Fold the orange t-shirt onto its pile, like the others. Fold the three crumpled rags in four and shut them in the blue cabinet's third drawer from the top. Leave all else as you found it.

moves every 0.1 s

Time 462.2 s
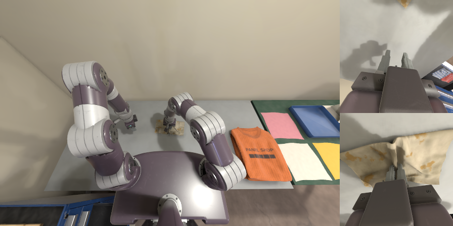C557 R500721355500600500599500489010e515601327 L439679333500600500535500406034e443555313 E500557

R501502498500500500497
hold
hold
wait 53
R501497498 L501498499
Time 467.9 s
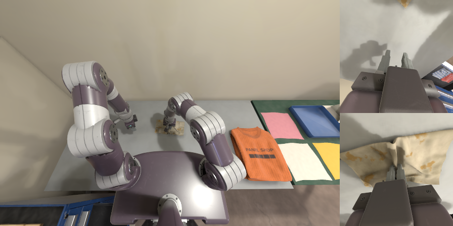C557 R500721355500600500599500489008e515601327 L439679333500600500535500406034e443555313 E500557

R501492498 L501497499501501498500
R501485499 L502496498501501497500
R501480499500500500495 L502495498502501496500
R501477499 L502494498502501495500
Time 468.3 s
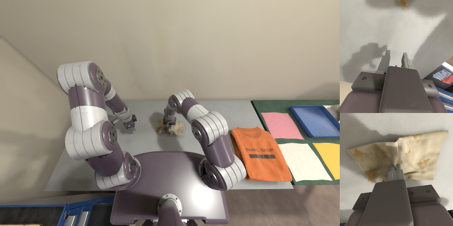C557 R500714354500600500599500489003e515596326 L439678333505600502534500406034e442554311 E500557

R501476499 L502494498502501495500
R501476500 L502494498502501495500
R500477500 L502493498502501495500
R501477499 L502493499502501495500
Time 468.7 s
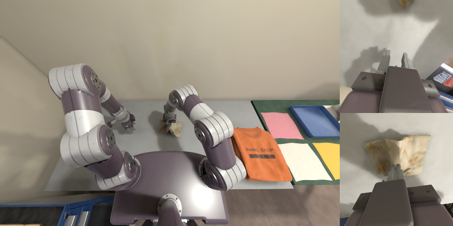C557 R500704354500600500599500489003e516588324 L440675333512599505533500406034e440553306 E500557

R501476499 L502493498502501495500
R501476499500499500500 L502493497502501495500
R501477498500498500500 L503493497502501495500
R501478497500497499500 L503493497501501495500
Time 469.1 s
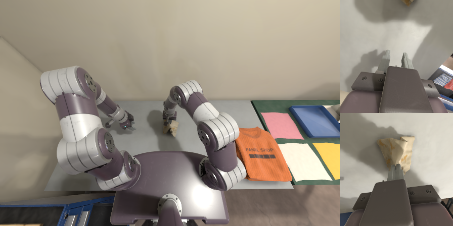C557 R500694354500600500600501491003e518580321 L441673332520598507531500405034e439552303 E500557

R501477496 L503493497501502494500
R501477495499498500500 L503493497502502494500
R502477494499497500500 L504493497502501495500
R502477493500497500500 L504492497502501495500
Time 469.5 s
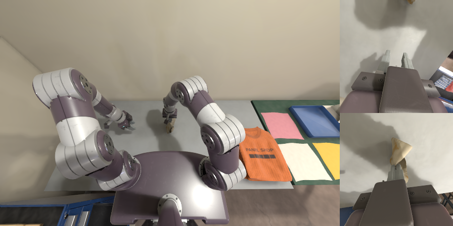C557 R501685352500600500600500495003e519572317 L442670331528596509530500404034e438552300 E500557

R502477493500497500500 L505492497502501495500
R502478491500497500500 L504492496502501495500
R502478491500497500500 L504492496501501495500
R502478491 L505492496501501495500
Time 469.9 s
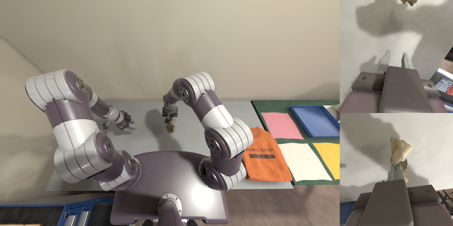C557 R501675349500600501600500499003e521564312 L443667330535593510528500404034e437551297 E500557

R502479491499498500500 L505493496502501495500
R502484492499498500500 L504494497502501496500
R501488495500498500500 L503495497501501497500
R501493497
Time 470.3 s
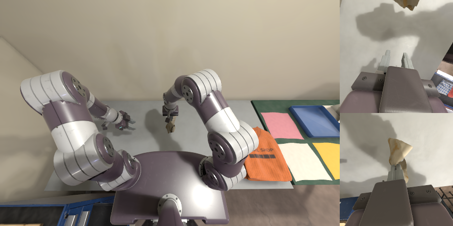C557 R501669347500600500600500501003e523559308 L445665329540591512527500404034e436550295 E500557

hold
hold
hold
hold
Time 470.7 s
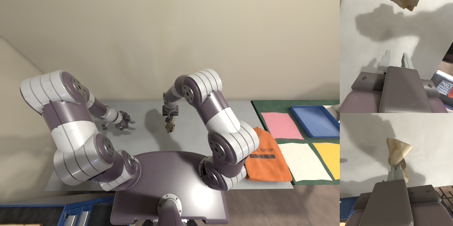C557 R501669346500600500600500501003e523558308 L445665329541591512527500404034e436550295 E500557

hold
hold
hold
hold
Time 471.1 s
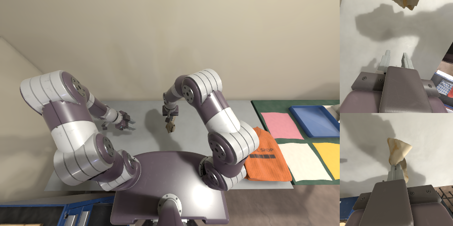C557 R501669346500600500600500501003e523558308 L445665329540591512527500404034e436550295 E500557

hold
hold
hold
hold
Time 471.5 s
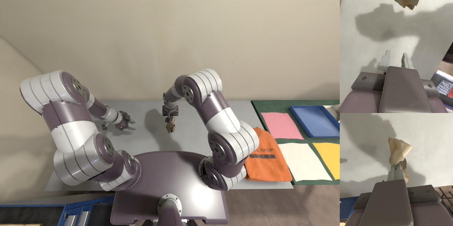C557 R501669346500600500600500501003e523558308 L445665329540591512527500404034e436550295 E500557

hold
hold
hold
hold
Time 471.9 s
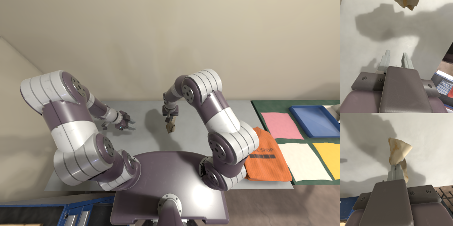C557 R501669346500600500600500501003e523558308 L445665329540591512527500404034e436550295 E500557

hold
hold
hold
hold
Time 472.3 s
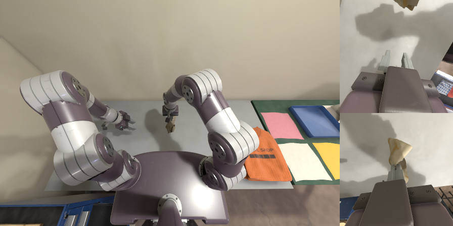C557 R501669346500600500600500501003e523558308 L445665329540591512527500404034e436550295 E500557

hold
hold
hold
hold
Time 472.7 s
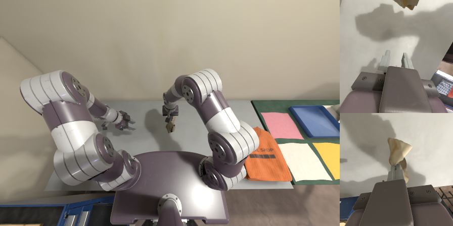C557 R501669346500600500600500501003e523558308 L445665329540591512527500404034e436550295 E500557

hold
hold
hold
hold
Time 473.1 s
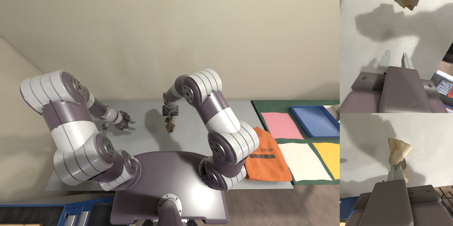C557 R501669346500600500600500501003e523558308 L445665329540591512527500404034e436550295 E500557

hold
hold
hold
hold
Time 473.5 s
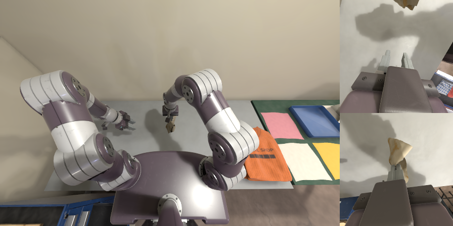C557 R501669346500600500600500501003e523558308 L445665329540591512527500404034e436550295 E500557

hold
hold
hold
hold
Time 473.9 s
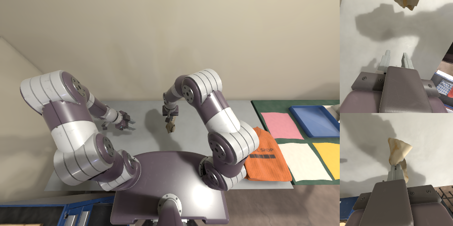C557 R501669346500600500600500501003e523558308 L445665329540591512527500404034e436550295 E500557

hold
hold
B499501503
B498502508
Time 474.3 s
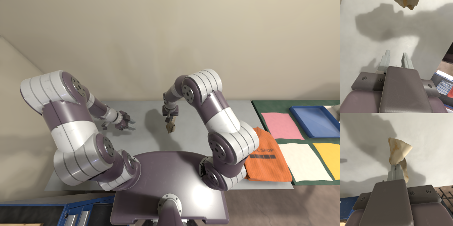C557 R501669346500600500600500501003e523558308 L444665329540591512527500404034e436550295 E500557

B496503515
B494504522
B492506529
B490508535
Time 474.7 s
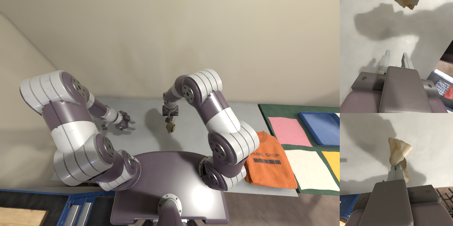C557 R501669346500600500600500501003e524558308 L444665329540591512527500404034e437550296 E500557

B488509541
B486510547
B485511554
B484511559
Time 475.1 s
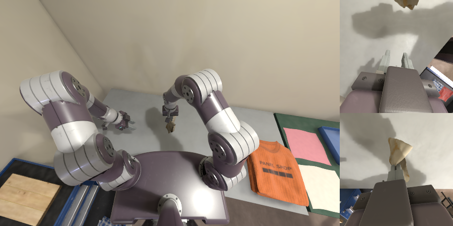C557 R501669346500600500600500501003e525558308 L445665329541591512527500404034e438550297 E500557

B482512564
B480514568
B479515573
R500499498 B478515576
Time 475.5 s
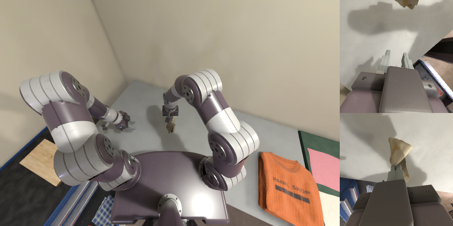C557 R501669346500600500600500501003e523558307 L444665329541591512527500404034e436550295 E500557

B477515580
B477516582
B476517585
B475517585
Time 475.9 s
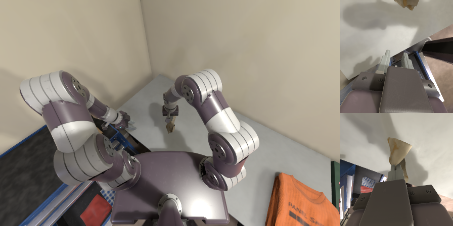C557 R501669346500600500600500501003e526558308 L445665329541591512527500404034e438550298 E500557

L501499499 B474517587
B475517587
B475517587
B475516586
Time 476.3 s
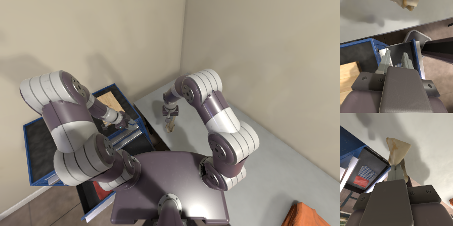C557 R502669346500600500600500501003e526558308 L445665329541591512527500404034e439550298 E500557

B476516584
B476516583
B477516581
B478515578
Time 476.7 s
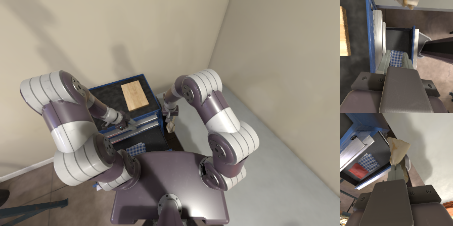C557 R502669346500600500600500501003e526558308 L445665329541591512527500404034e438550298 E500557

B479515574
B480514570
B481513566
B483512561
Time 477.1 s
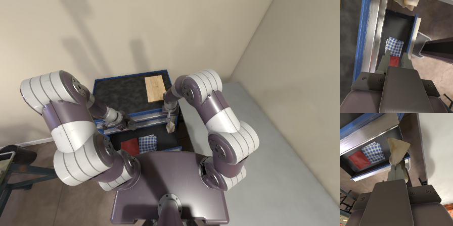C557 R502669346500600500600500501003e525558308 L445665329541591512527500404034e438550297 E500557

B484511556
B486510550
B488509544
B490508537
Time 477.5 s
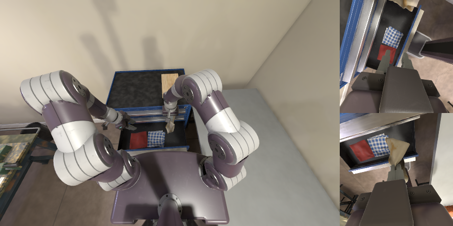C557 R502669347500600500600500501003e523558308 L445665330541591512527500404034e436550295 E500557

B491507531
B493505525
B495504518
B497502510
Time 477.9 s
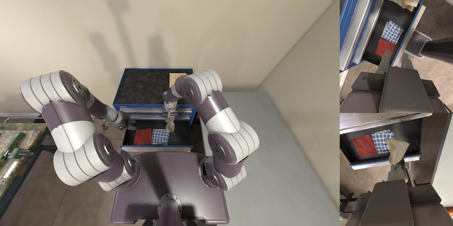C557 R502669347500600500600500501003e524558308 L445665330541591512527500404034e437550296 E500557

hold
hold
hold
hold
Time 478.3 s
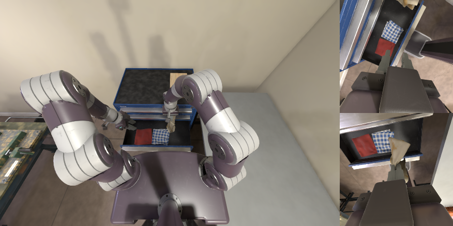C557 R501669346500600500600500501003e523558308 L445665329540591512527500404034e436550295 E500557

hold
hold
hold
hold
